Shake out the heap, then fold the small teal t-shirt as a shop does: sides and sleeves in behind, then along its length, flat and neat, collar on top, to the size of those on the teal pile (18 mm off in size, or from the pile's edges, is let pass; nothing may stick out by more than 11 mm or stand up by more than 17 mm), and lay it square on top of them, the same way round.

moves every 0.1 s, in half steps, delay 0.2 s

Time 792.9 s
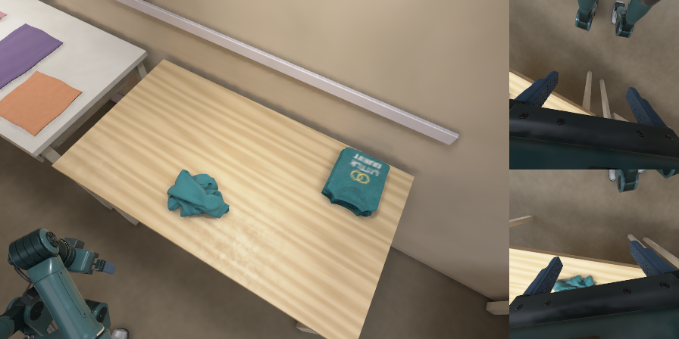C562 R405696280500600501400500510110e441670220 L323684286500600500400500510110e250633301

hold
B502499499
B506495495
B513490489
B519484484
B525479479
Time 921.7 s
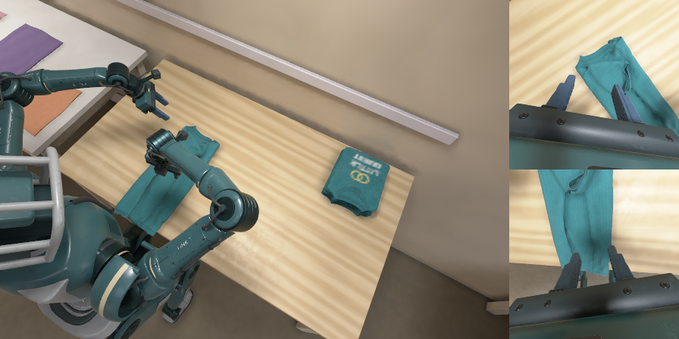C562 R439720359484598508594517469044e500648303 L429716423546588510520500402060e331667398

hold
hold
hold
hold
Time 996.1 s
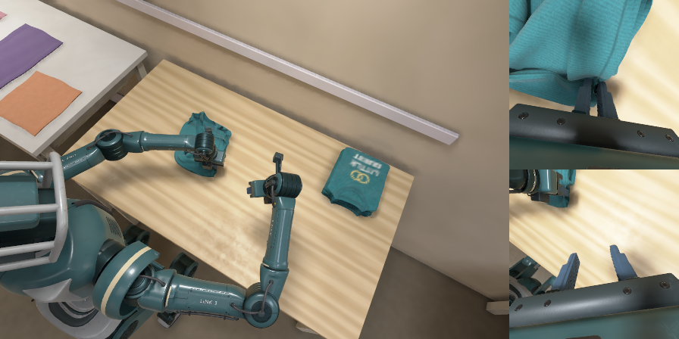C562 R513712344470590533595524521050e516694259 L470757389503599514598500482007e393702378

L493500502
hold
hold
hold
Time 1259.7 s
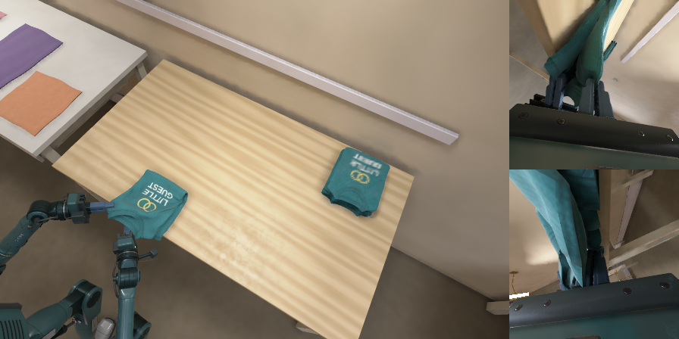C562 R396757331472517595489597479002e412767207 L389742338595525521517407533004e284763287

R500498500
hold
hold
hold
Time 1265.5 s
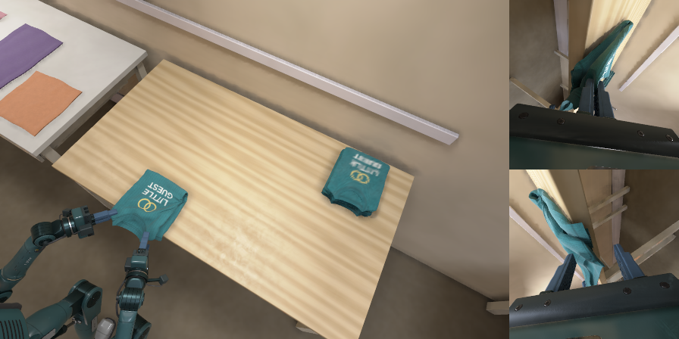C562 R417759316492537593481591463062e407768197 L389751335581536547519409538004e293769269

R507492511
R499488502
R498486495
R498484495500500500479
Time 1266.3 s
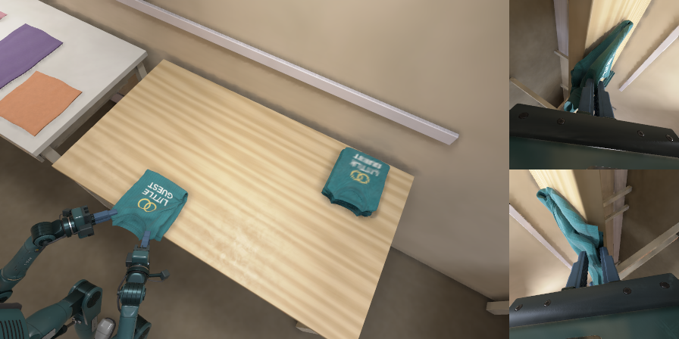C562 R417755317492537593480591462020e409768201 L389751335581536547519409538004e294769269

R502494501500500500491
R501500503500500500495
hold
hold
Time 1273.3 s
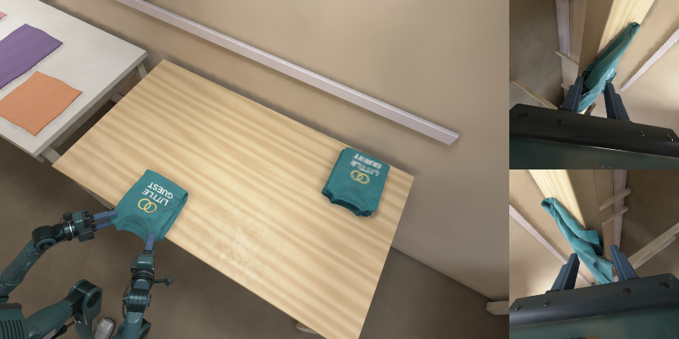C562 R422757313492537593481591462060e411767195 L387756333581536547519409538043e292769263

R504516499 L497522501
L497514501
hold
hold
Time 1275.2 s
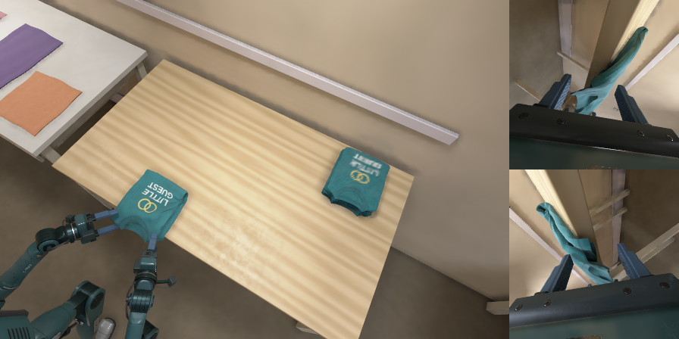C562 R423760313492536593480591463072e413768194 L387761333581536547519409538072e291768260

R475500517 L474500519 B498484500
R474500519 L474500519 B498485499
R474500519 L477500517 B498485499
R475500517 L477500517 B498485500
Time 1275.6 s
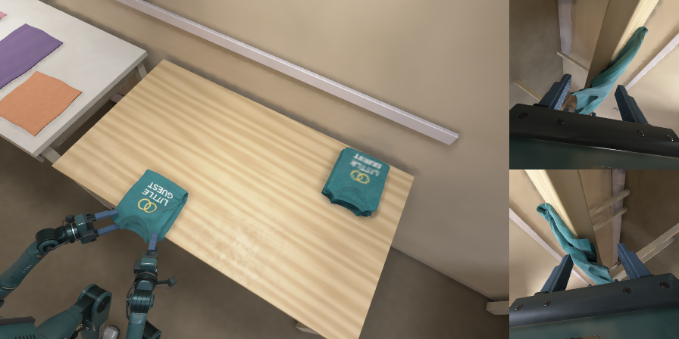C562 R423760313492537593480591463072e414769194 L387761333581536547519409538072e291767259

R478500514 L478500514 B499486500
R479500512 L480500514 B499488500
R483500513 L483500513 B499489500
R483500511 L486500510 B499491500
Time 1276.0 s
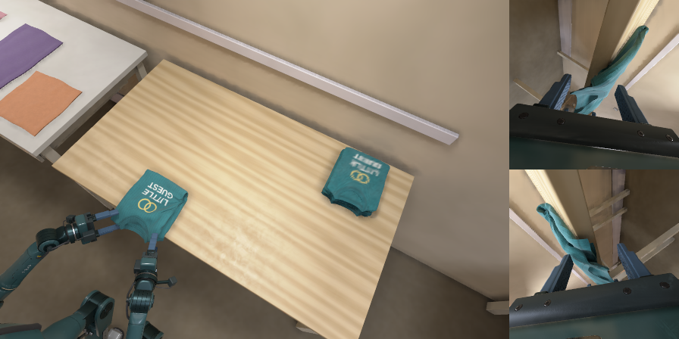C562 R424760313492536593480591463072e415769194 L388761332581536546519409538072e292765258

R488500509 L489500507 B499493500
R492500506 L491500507 B499495500
R495498502 L494500504 B499496500
R497500501e506500500 L497500501
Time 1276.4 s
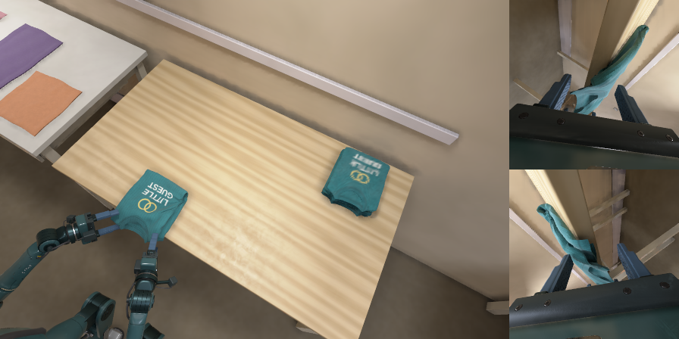C562 R424760313492536593480591463072e415769194 L388761332581536547519409538072e292765257

hold
hold
hold
hold
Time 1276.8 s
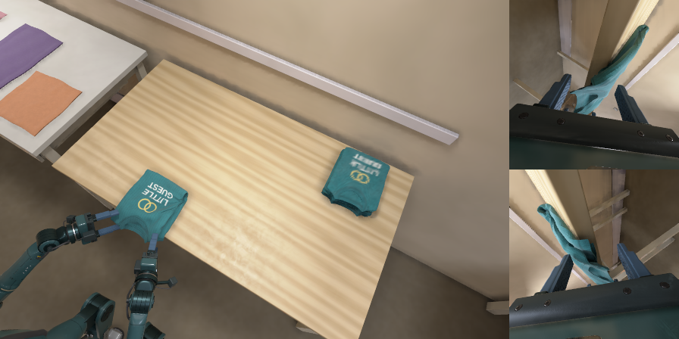C562 R424760313492536593480591463072e416769194 L388761332581536547519409538072e292765257

R494500504503490503500 L493504491500500500488
R491502507506482506500 L484508479
R490502509506478506500 L481508474
R488500509506480506500 L481508474500500500490
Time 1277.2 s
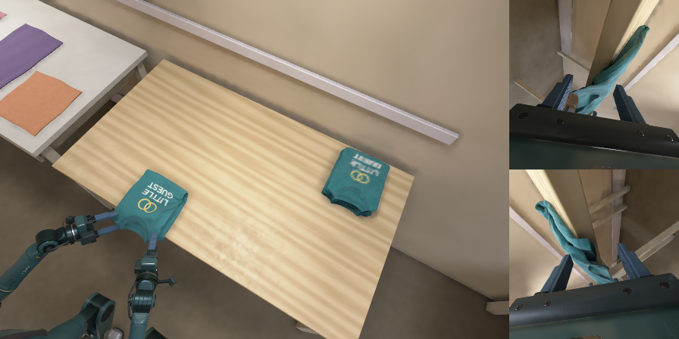C562 R423761314486534593481591463072e421769194 L386762330581536546519409538060e290764255

R490500509504486506500 L488506479
R492500512 L494506481
R491500514 L498504482
R492498512500500500472 L498506480500500500490
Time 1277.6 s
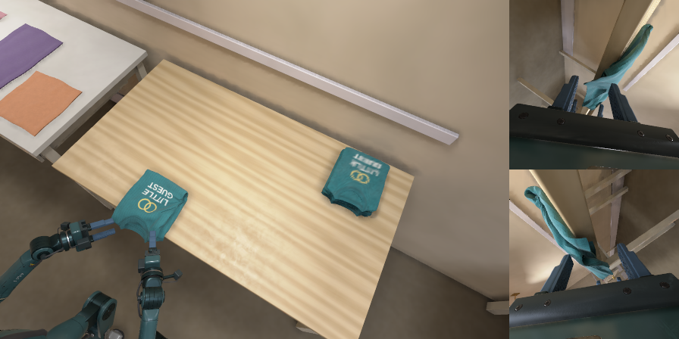C562 R421761316475531592481591464072e428768195 L383763325581536547519409538050e287764249

R494490504 L503506484
R496484499 L508504488
R498480495 L510504491
R498478495500500500466 L508504490
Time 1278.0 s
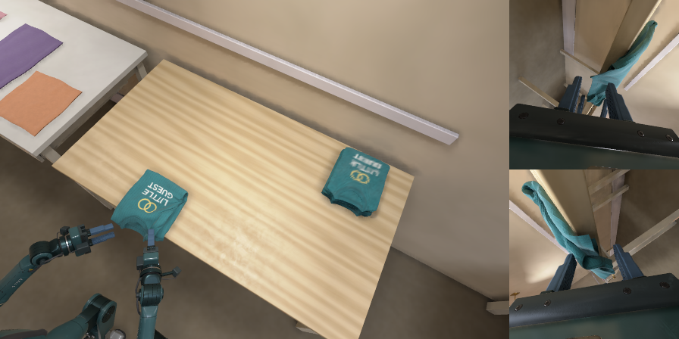C562 R419759317475531592481591464052e426768197 L384764322581536547519409537040e288764246

R496480494 L505502493
R498484495 L503500499
R498486495
R498486495
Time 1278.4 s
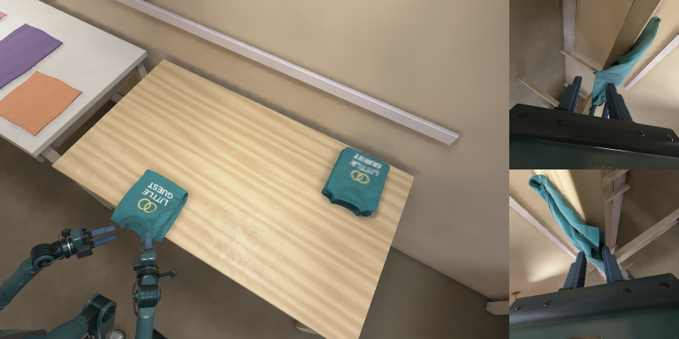C562 R418755316475531592481591464018e426769198 L385765321581536547519409538040e289765245

hold
hold
R500500500
R500500500500500500482
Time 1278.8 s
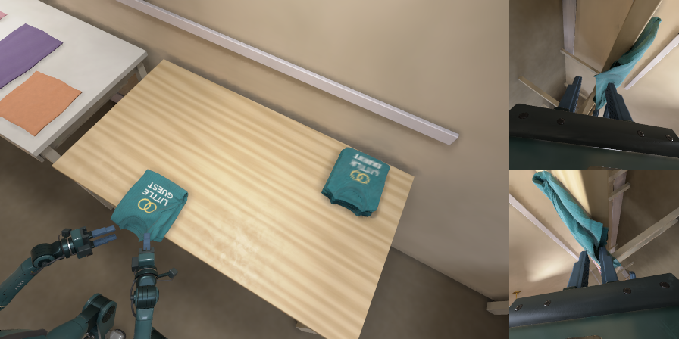C562 R418753315475531592481591464018e425769198 L385765321581536546519409538040e289765245

Re504500499
R498500499
hold
hold
hold
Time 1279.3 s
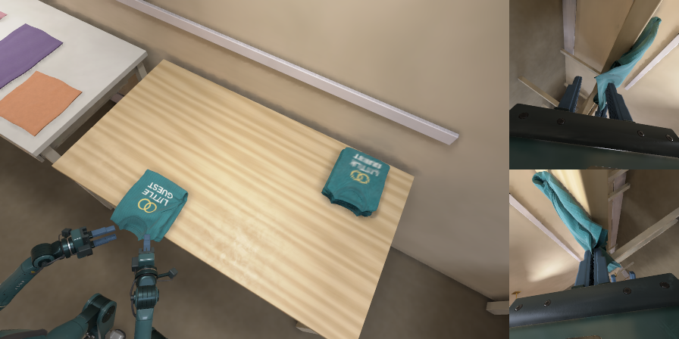C562 R418753315475531592481591464002e426769198 L385765321581536547519409538040e289765245

hold
hold
hold
R501498498
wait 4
R501494503
R503486503
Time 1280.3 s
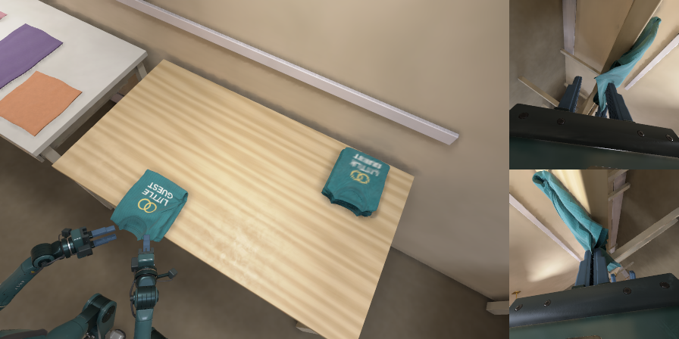C562 R418753315475531592481591464002e426769197 L385765321581536547519409538040e289765245

R505482504
R503482503
R503482503
R503484503
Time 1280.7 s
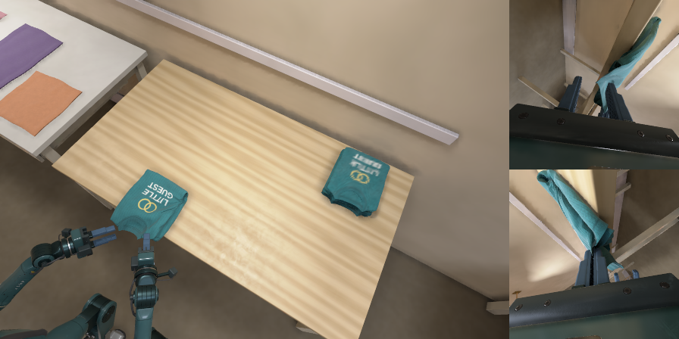C562 R419750315475531592481591464002e426768200 L385765321581536547519409538040e289765245

R502490501
hold
hold
hold
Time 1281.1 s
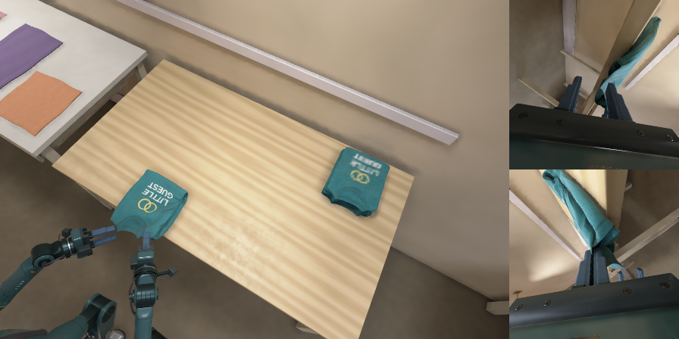C562 R419747316475531592481591464002e427768201 L385765321581536547519409538040e289765245

L500496511500500500534e497498516
L500492523
L498490529
L498490529
L501490528
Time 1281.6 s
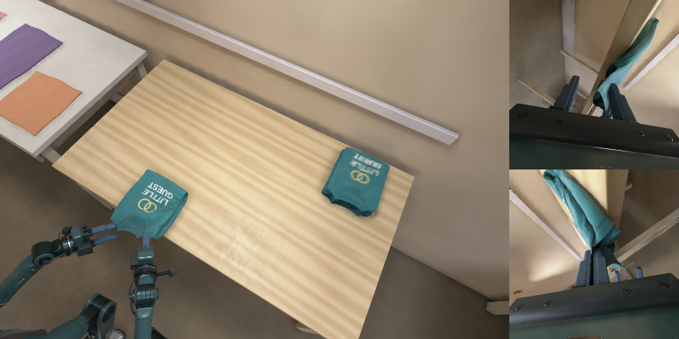C562 R419747316475531592481591464002e427768201 L385764324581536547519409537057e289764249

L501492528
L505494527
L510496527
L514498526
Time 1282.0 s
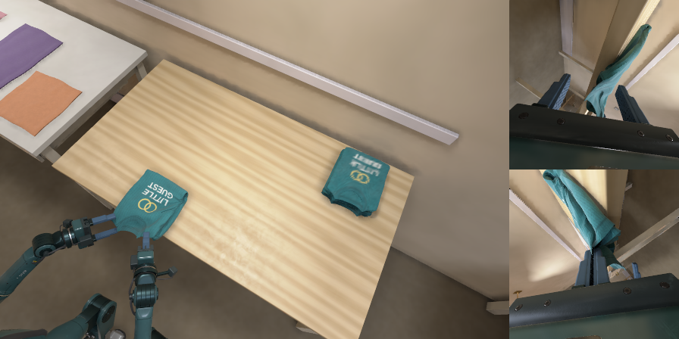C562 R419747316475531592481591464002e427768201 L385762330581536546519409538074e290764255

L515498524
L514498526
L514496526
L514498526
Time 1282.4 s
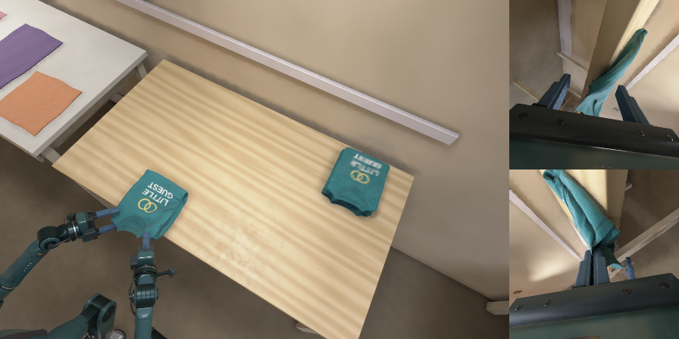C562 R419747316475531592481591464002e427768201 L388761336581536547519409538074e294765260

L513498524500500500474e510496525
L506492513
L499486502
L496482494
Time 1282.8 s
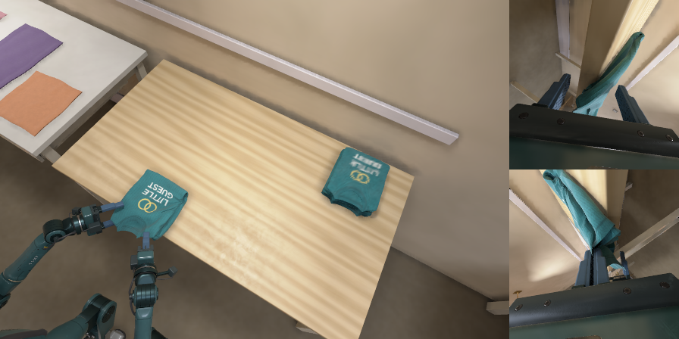C562 R419747316475531592481591464002e427768201 L391760341581536546519409538067e296764265

L496482494500500500477
L498488495
L499490497
L499492497
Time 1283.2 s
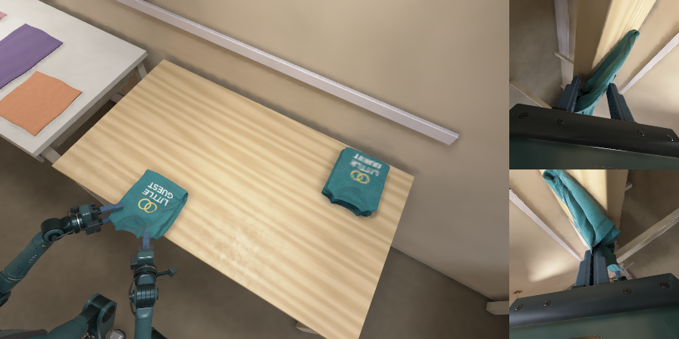C562 R419747316475531592481591464002e427768201 L390757340581536546519409538034e296764265

L499492497
L499496497
hold
hold
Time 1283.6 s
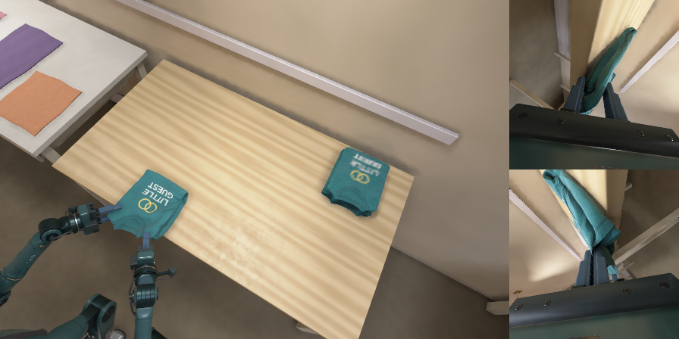C562 R419747316475531592481591464002e427768201 L390755340581536546519409538030e296764265

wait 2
L500500500500500500490
L500500500500500500490
L500498500500500500490
hold
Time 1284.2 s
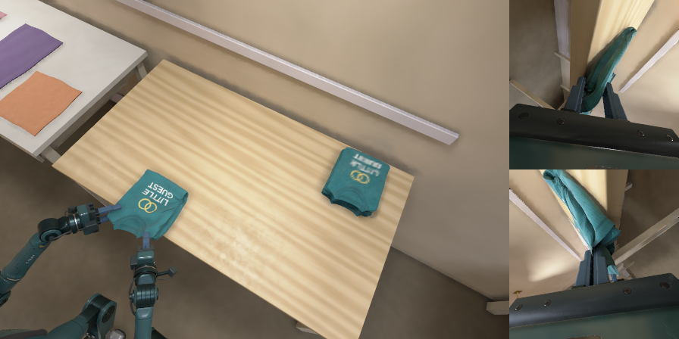C562 R419747316475531592481591464002e427768201 L390755339581536546519409538021e296764265

hold
hold
L500500500500500500493
L500502500500500500493
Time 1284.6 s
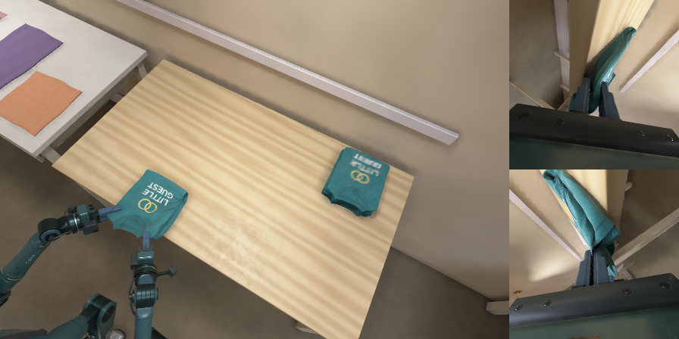C562 R419747316475531592481591464002e427768201 L390755339581536546519409538015e296764265

L499504497
hold
hold
hold
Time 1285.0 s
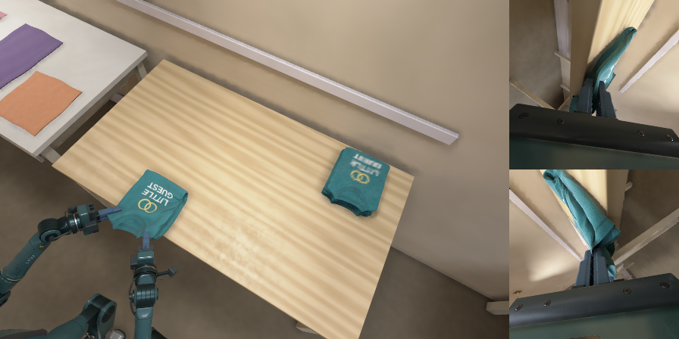C562 R419747316475531592481591464002e427768201 L390755339581536546519409538008e296764265

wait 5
R497502503
R491504507500498500500
R488506509
R489506507499496502500
R489506507
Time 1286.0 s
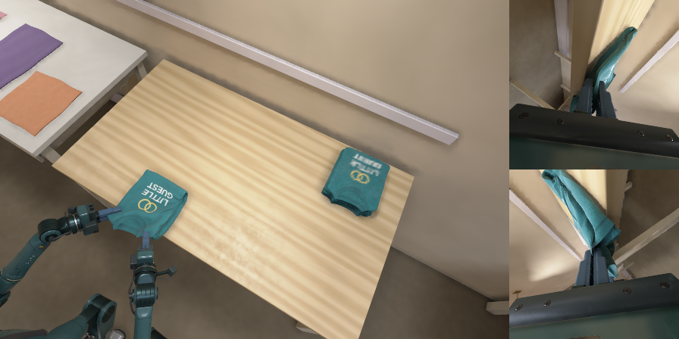C562 R418748317474531592481591464002e426768202 L390755339581536546519409538008e296764265

R489506507502498501500
R489508507502498501500
R492512506
R494512506
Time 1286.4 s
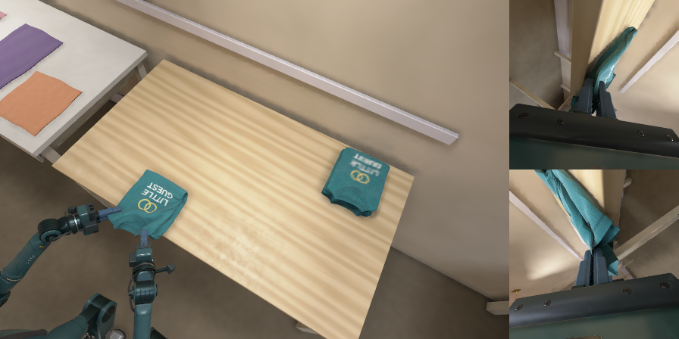C562 R416749318472530591481591464002e425768202 L390755339581536546519409538008e296764265

R494510504
R494510504
R494512504
R494512506
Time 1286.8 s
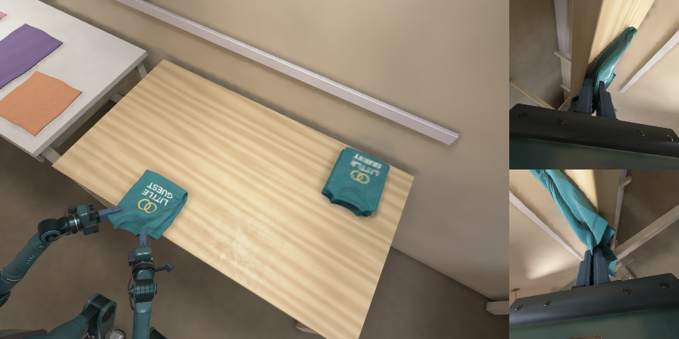C562 R414751319472530591481591464002e424768202 L390755339581536546519409538008e296764264

R494510506
hold
hold
R498500499
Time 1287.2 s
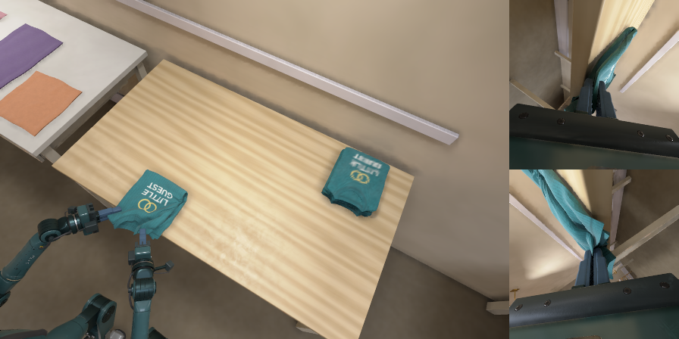C562 R413754320472530591481591464002e424768202 L390755339581536546519409538008e296764264

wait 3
R497504501
R494506504
R492506506
R494506504500500500511e503500503
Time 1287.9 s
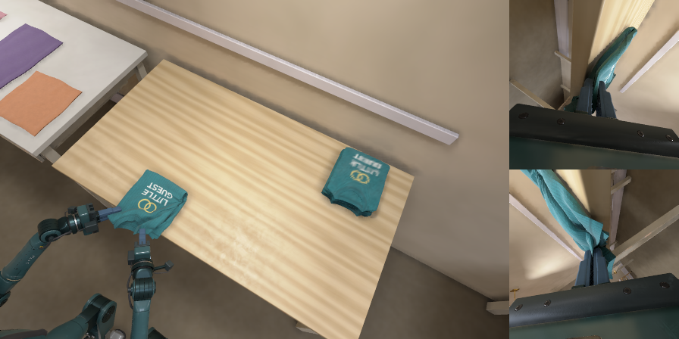C562 R412754321472530591481591464002e423768202 L390755339581536546519409538008e296764264

R497504503
L500500500
hold
hold
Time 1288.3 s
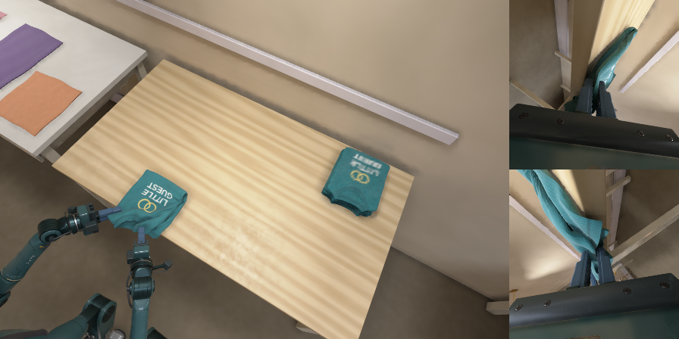C562 R411755321472530591481591464013e423768203 L390756339581536546519409538008e296764265

R502498501
hold
R501498503
hold
R499498502
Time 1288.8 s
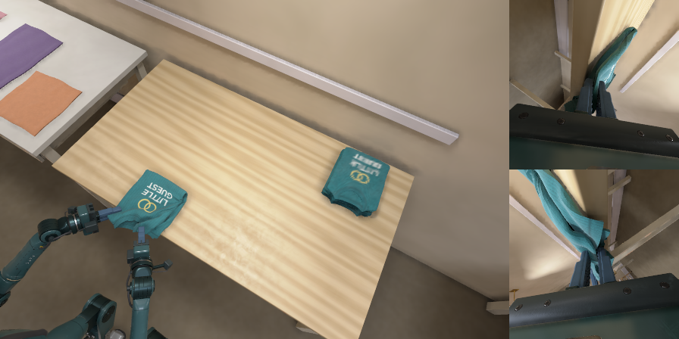C562 R411755322472530591481591464013e423768203 L390756339581536546519409538008e296764265

R500498500500500500504
R499498497
R498498495
R498500493
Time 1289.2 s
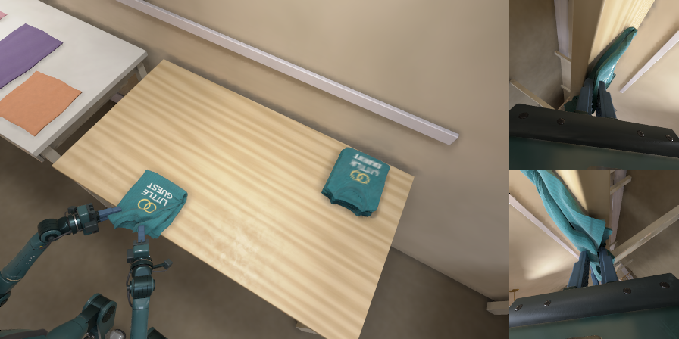C562 R411754322472530591481591464017e423768203 L390756339581536546519409538008e296764265

R498498493
R498498493
R498500495
R498500495
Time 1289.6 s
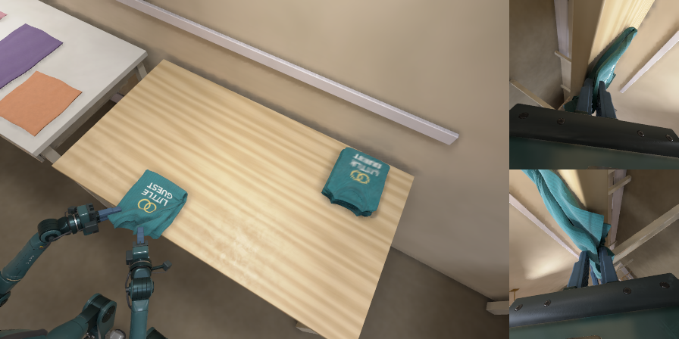C562 R411754320472530591481591464017e423768202 L390756339581536546519409538008e296764265

R499500497
hold
hold
R499498497
R498498495
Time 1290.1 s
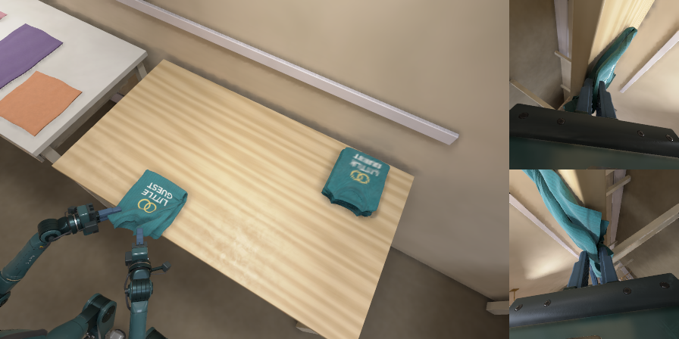C562 R411754320472530591481591464017e423768202 L390756339581536546519409538008e296764265

R496498492
R496498492
hold
hold
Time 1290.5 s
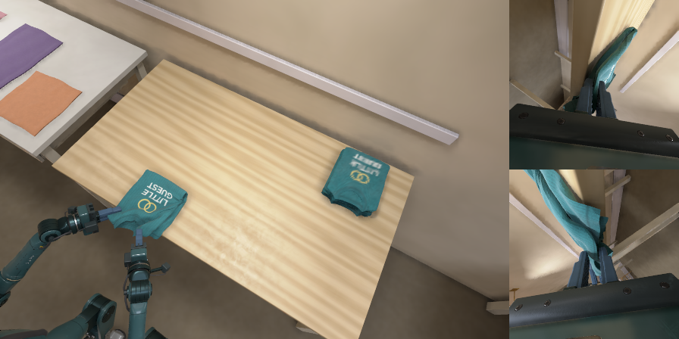C562 R410754318472530591481591464017e422769200 L390756339581536546519409538008e296764265

hold
R501500498500500500491
R501498498500500500491
R500498500500500500493
hold
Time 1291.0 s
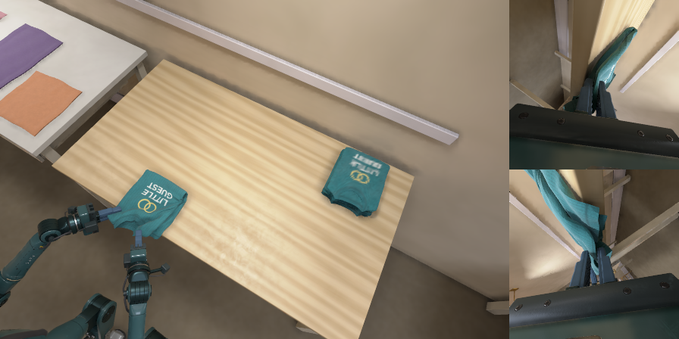C562 R410754318472530591481591464007e422769200 L390756339581536546519409538008e296764265

R500500500
R500500500500500500495
hold
hold
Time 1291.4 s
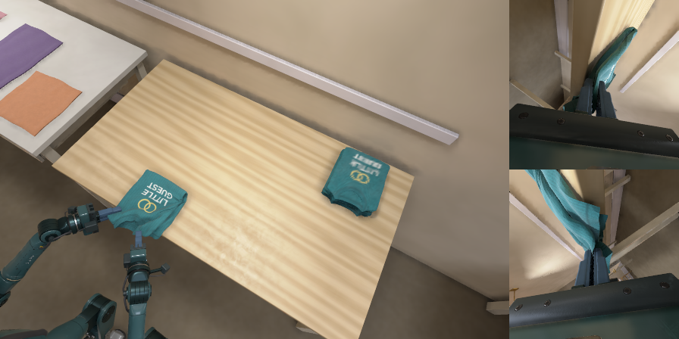C562 R410753318472530591481591464002e422769200 L390756339581536546519409538008e296764265

R503492499
R503486499
R504482499
R504482499
R506482500
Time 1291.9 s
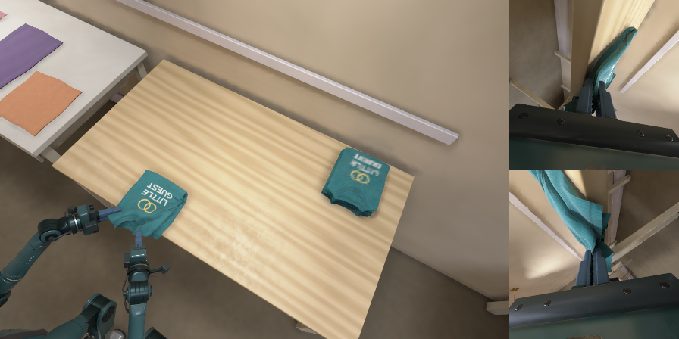C562 R410752318472530591481591464002e422769201 L390756339581536546519409538008e296764265

R505486498
R508492496
R510498495498502499500
R511504493
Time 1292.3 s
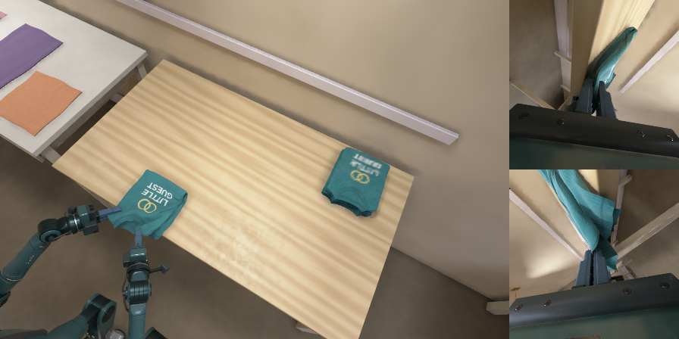C562 R412748317472530591481591464002e423768202 L390756339581536546519409538008e296764265

R511504493501502498500
R513504494
R513504494500502500500
R511504493
